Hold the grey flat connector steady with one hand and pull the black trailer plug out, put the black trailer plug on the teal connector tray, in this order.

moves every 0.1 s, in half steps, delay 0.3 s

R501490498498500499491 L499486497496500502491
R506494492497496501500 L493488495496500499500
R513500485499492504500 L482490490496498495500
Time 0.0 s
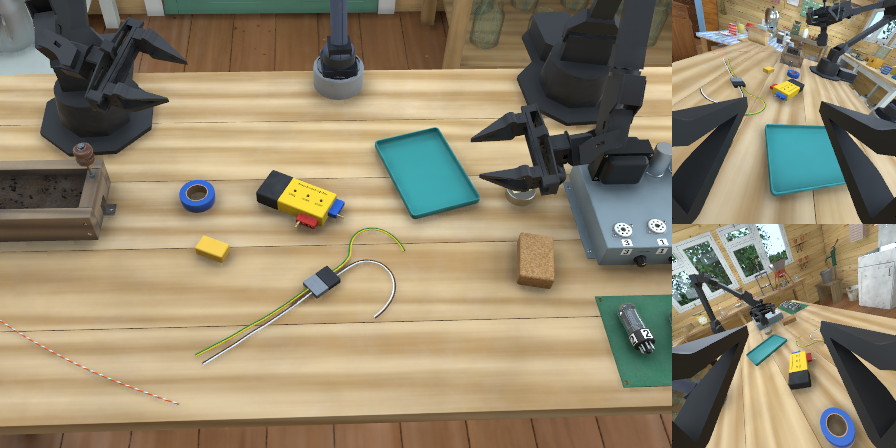C552 R446675451593509465464522409066 L564697432402508483482478596066

R526510469498482511500 L466494482496498488500
R540516457497474518500 L449496475495496482500
R550526445496466524500 L433498466493496475500
R558534438495464528500 L424500459493494471500
R563540434494460530500 L414500455494494467500
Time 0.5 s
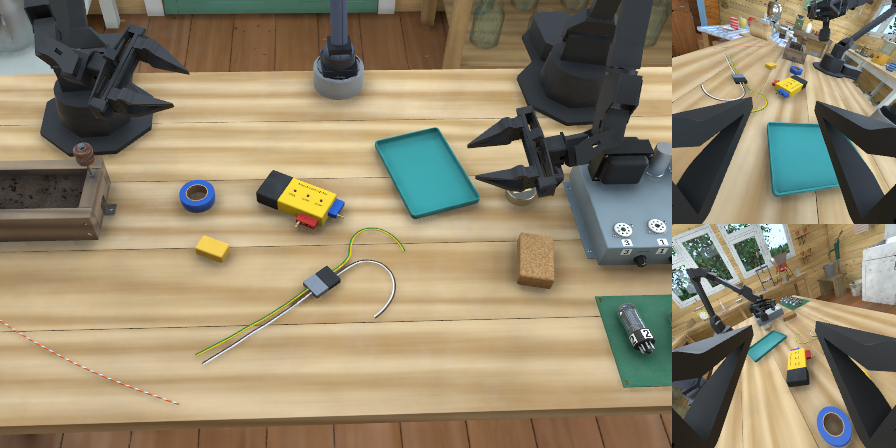C552 R448678448594513469467522408057 L562698431402513482480478595057

R564542432493460532500 L411500456495492465500
R562542431492460533500 L410506455496492463500
R561542430490460532500 L410510455497492462500
R562542428487460533500 L413512454499492463500
R562542428487460533500 L415512454499492463500
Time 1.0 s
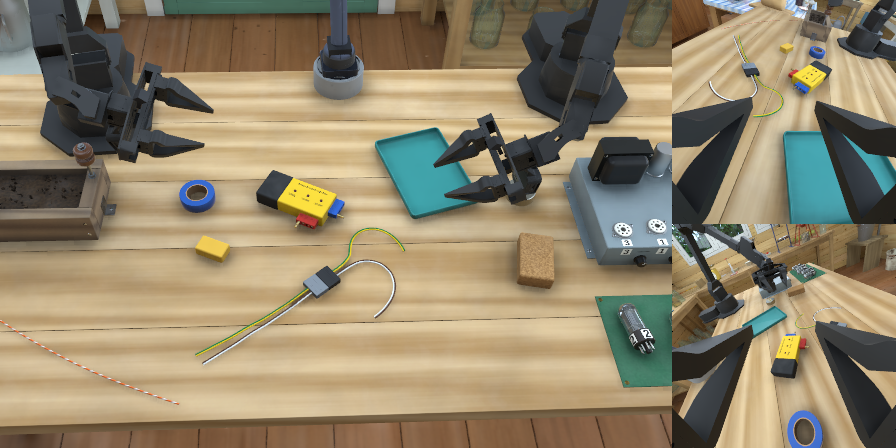C552 R459687436594533493487517402057 L548702425408534479472483594057

R563540429486460531500 L416512452498492464500
R563542429484460530500 L416514452496492463500
R562542428482460529500 L417514455496492463500
R562542428480462530500 L417514458496494463500
R563542429480462530500 L417512458498494464500
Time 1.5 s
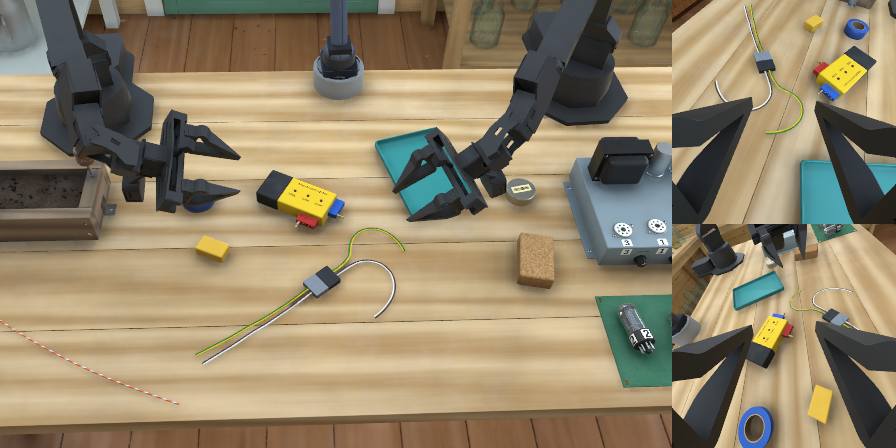C552 R470698422583554514510511401057 L532709417422558475461487591057

R565544431478462528500 L419512456498494464500
R568544433476462527500 L423510457498494467500
R569542431475462526500 L428508460499494470500
R568538437474466523500 L439506465498494474500
R562532446478472518500 L447504471499496480500
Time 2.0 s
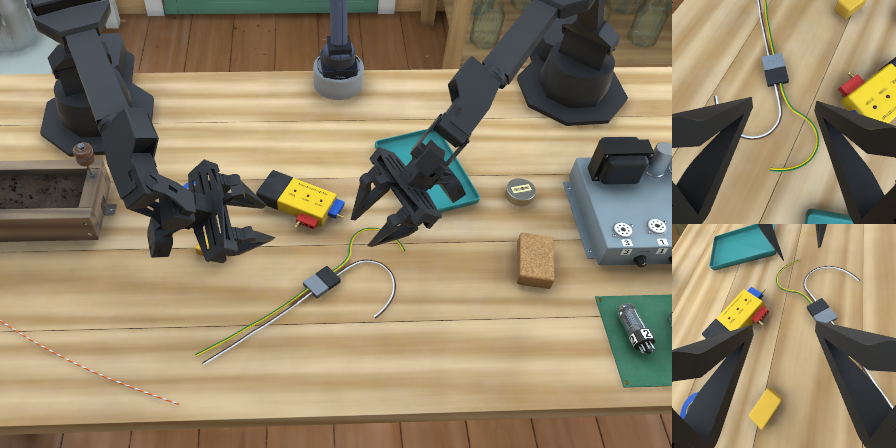C552 R481710409564572527533505406057 L517716410441577474452493587057

R554524457482480512500 L454498475496498488500
R548516465 L460492480496498495500
R537504475 L470484484
L478478490
hold
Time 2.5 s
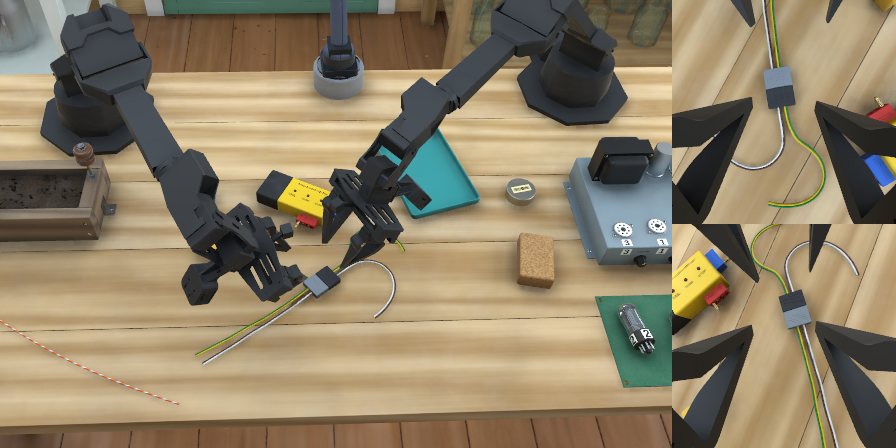C552 R491721398546584528551501414057 L507723404457586475448499585057

hold
R514480497 L487472494
R519490504493496495500 L488486489500498507500
R526502511492492494500 L487504484505494511500
R534514518490488493500 L492518480506490512500
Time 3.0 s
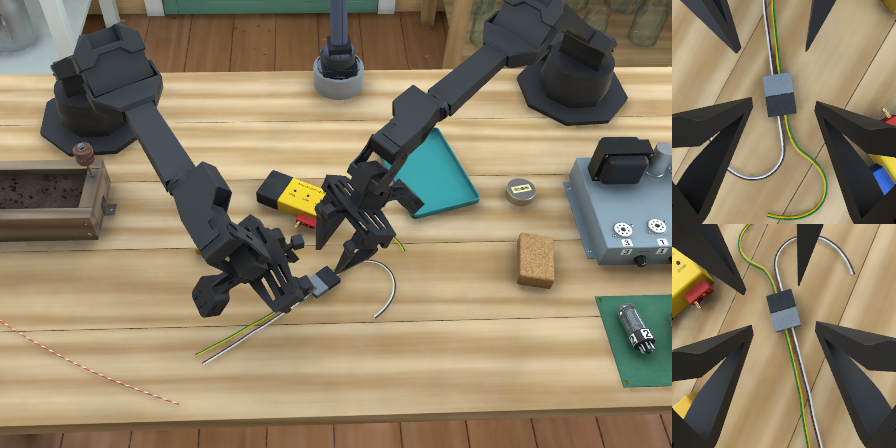C552 R494723396545585528552500415057 L505724403458587474448500585057

R535528524490488493500 L499522477506488512500
R530532520492490494500 L503516475
R523530516493492495500 L503506478
R515524510 L501498484498496506500
R510518507
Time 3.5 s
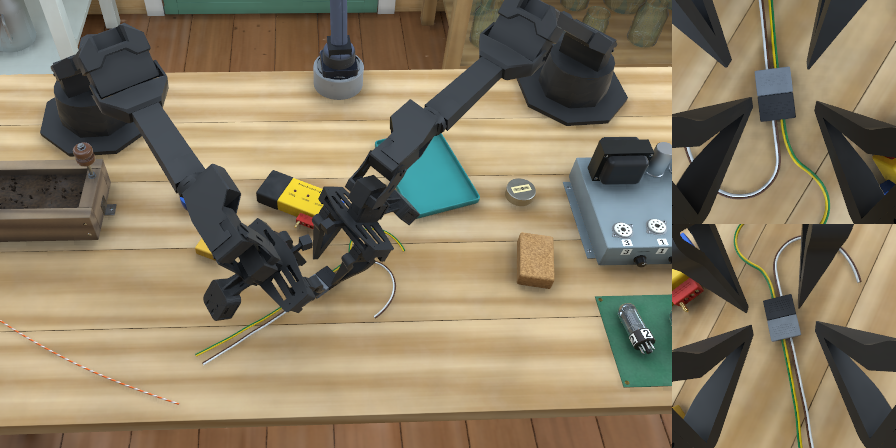C552 R498728398545585526556496417057 L504731402456587477445494583057

R508508506
hold
hold
hold
R512472504496498495460 L499480484495500504460
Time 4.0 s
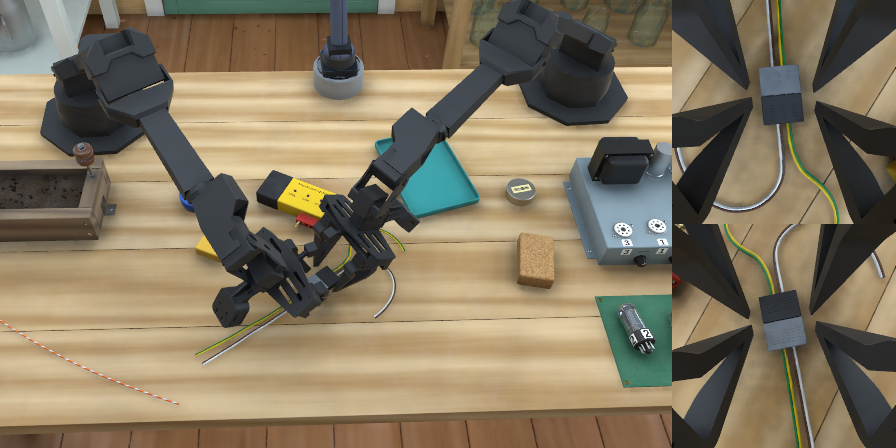C552 R499735400545585526558494419057 L505733401455586477443492582057

R517462504493498493460 L496476481494500505460
R517458504493498493460 L496474478494500505460
R514458505492498494460 L501474474494500505460
R515458503492498494461 L498474482494500505463
hold
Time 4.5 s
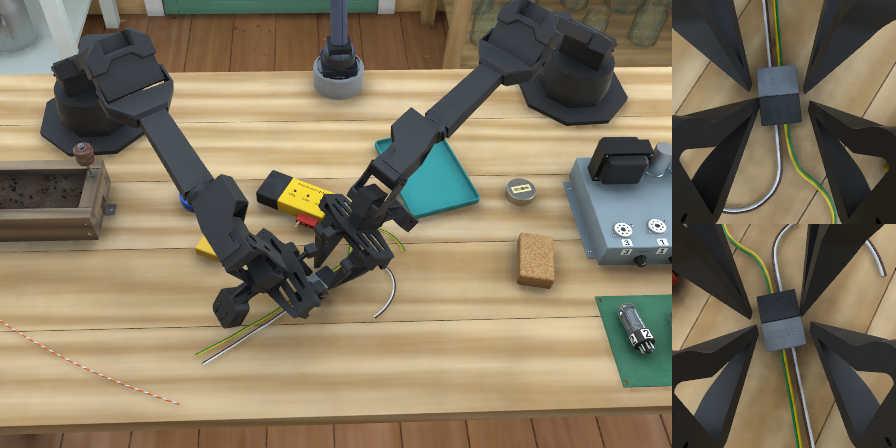C552 R499735400546585526557494418043 L504733401454586478444492582041

hold
R517458504
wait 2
R503486499496498499500 L499474487495498504500
R486514493499500504500
R466532482499504509500 L505478486497498501500
R449544468499508512500 L517482490
R437548457498510513500 L551484514498498499500
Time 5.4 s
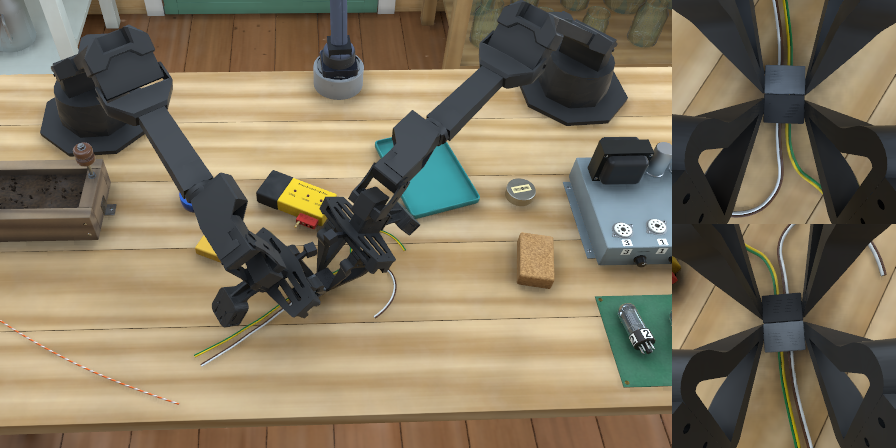C552 R499735400546585525557493418035 L505733400454586477444492582035

R428548446498512513500 L593484545499500497500
R416548435497514515500 L631484574503500492500
R422544441498512513500 L618458572501500496500
R434540455499510512500 L577414551494500505500
R457522470500506507500 L528380522489500512500
R480500484499504502500 L501358503
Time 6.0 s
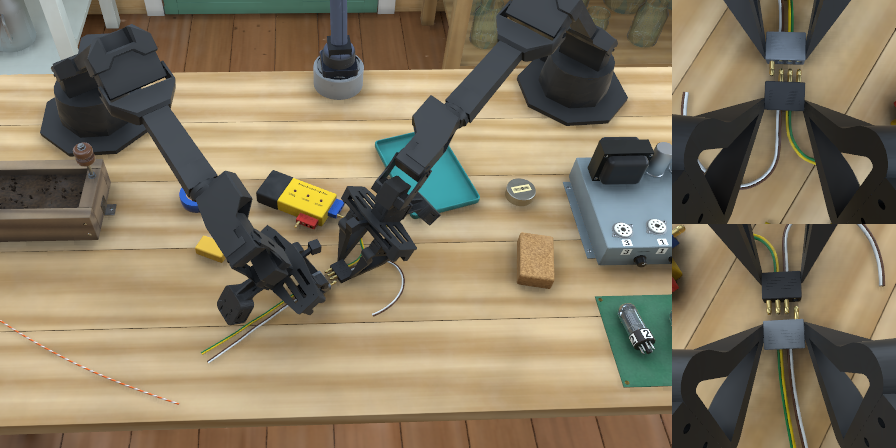C552 R500735401545585525558493419035 L516733407455587477444493582035

R486492488 L495376494
R488492489 L496410492
hold
R488492489497502501500
hold
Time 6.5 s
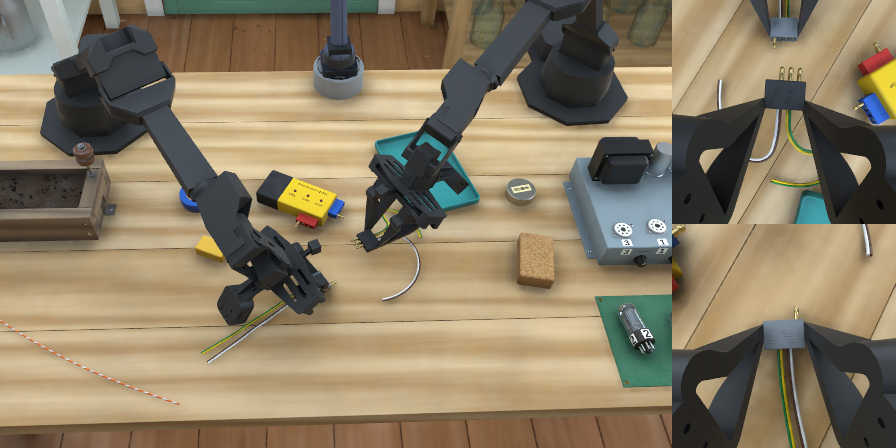C552 R500735401546585526558493419035 L523721413454586477444492583034

hold
R488486489497502501517 L502438508491500506500
R489478488496502499500 L514434532492502504500
R492464487 L531434568494506498500
R495442482493504495500 L542442597496510495500
R493410478491504496500 L550450617496512492500
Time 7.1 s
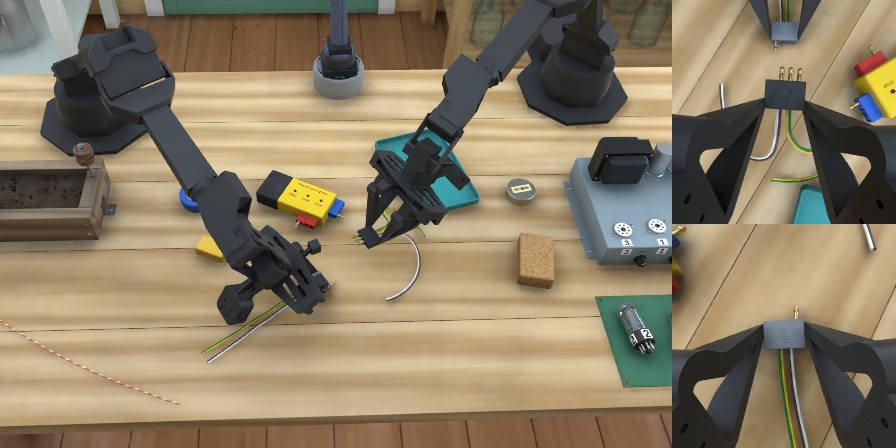C552 R500735402545585526559494419041 L524719413455586477444493583034

R489376473489504498500 L557458629496512492500
R485350465486504500500 L563468631494512491500
R481342460483502500500 L566478630494512491500
R478356461483502500500 L562494625497510491500
R478376465486502500500 L554510615496510492500
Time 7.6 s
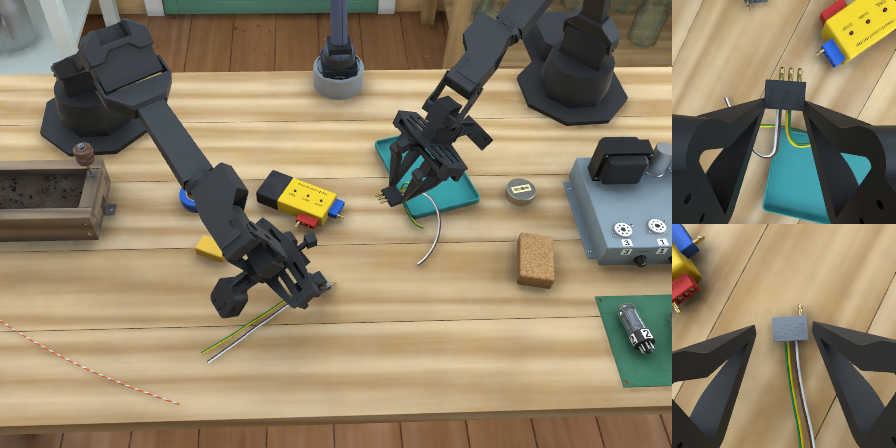C552 R498729401543586526558496419052 L535715433459589480449496586034

R485402473 L540530593496508495500
R492424480489502495500 L524546570497506498500
L511554544
L502552526497502501500
L498550513
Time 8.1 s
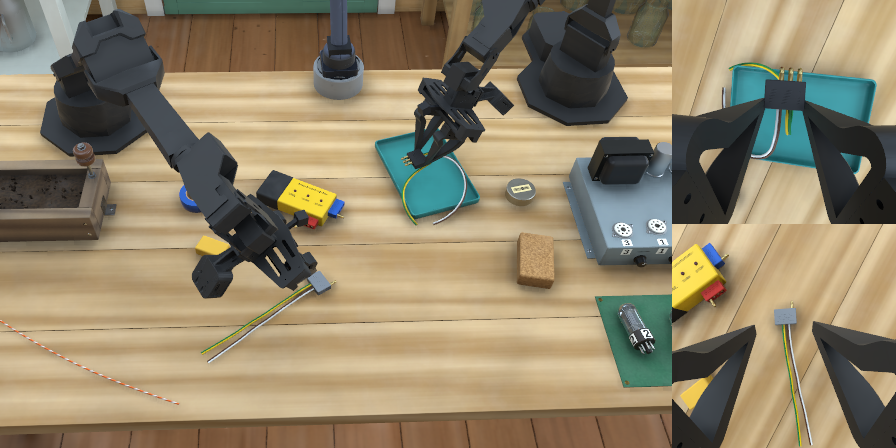C552 R494714397539589523558495419052 L546720456466592483455500589034

L495544507
L495528504
hold
hold
hold
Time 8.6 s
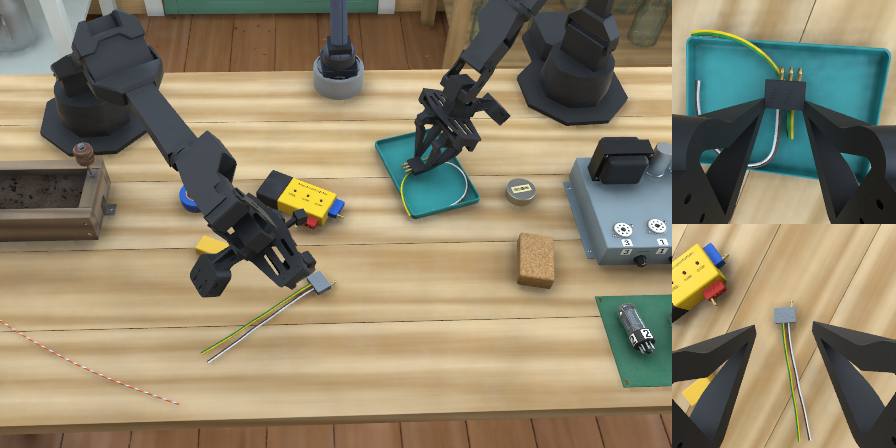C552 R494713396539589522558495419052 L548730460466593483455500590034

L497496501499502502518
L497492501
L498480499
L499464497
L504432498498500503500
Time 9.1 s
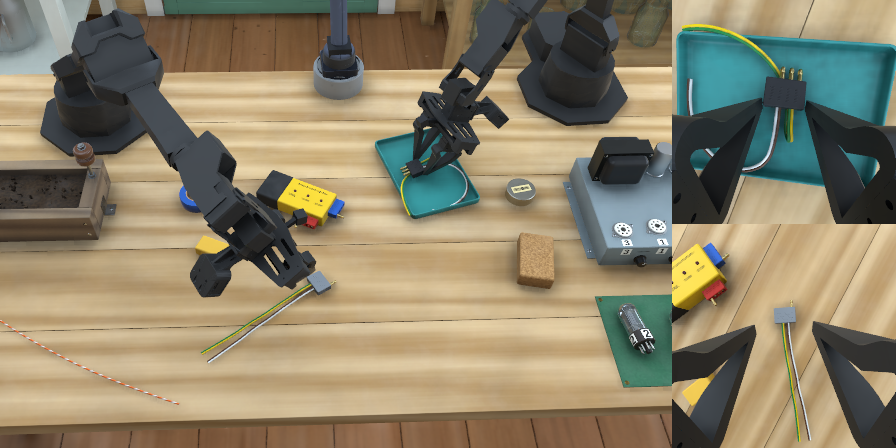C552 R494713396539589522558495419052 L548732461466593483455500590044

L506402495
L515384493
L522384493493496507500
L525398495
L521414498
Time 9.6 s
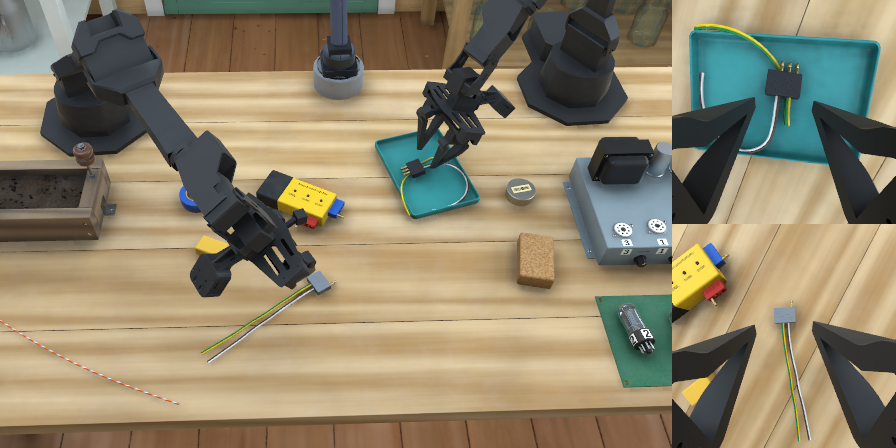C552 R494713396539589522558495419052 L550725462468593485456500590052

L512436496
hold
hold
hold
hold
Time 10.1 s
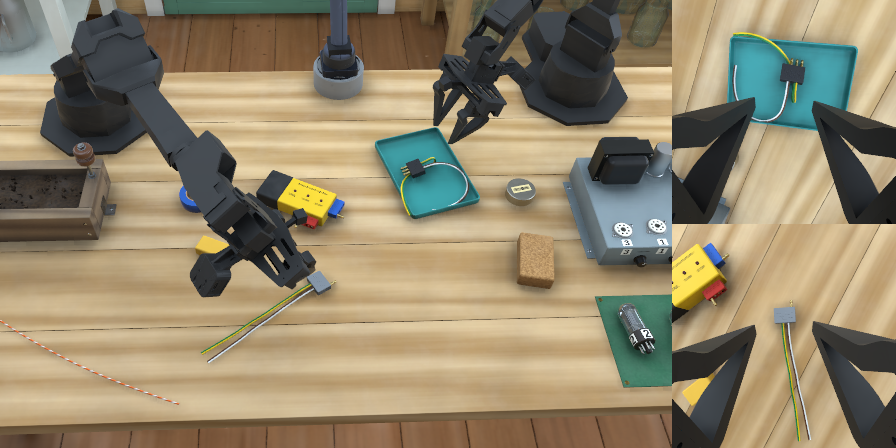C552 R494713396539589522558495419052 L555712464468593484456500590052

hold
hold
hold
hold
hold
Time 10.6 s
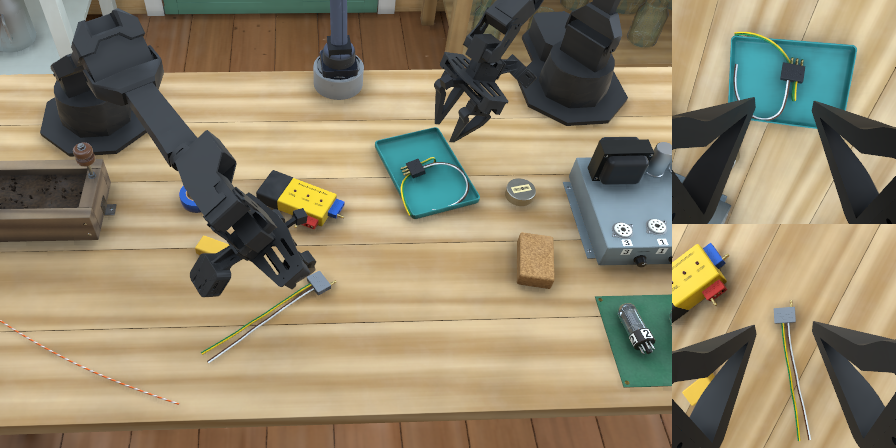C552 R494713396539589522558495419052 L555712464468593484456500590052

hold
hold
hold
hold
hold
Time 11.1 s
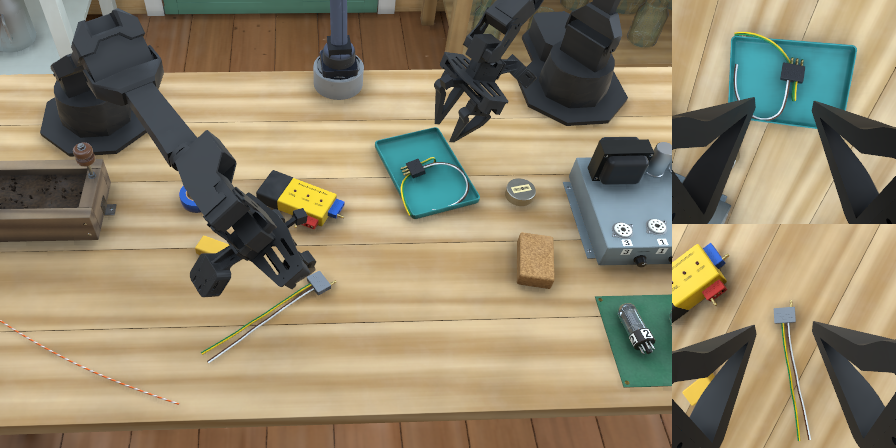C552 R494713396539589522558494419052 L555712464468593484456500590052

done
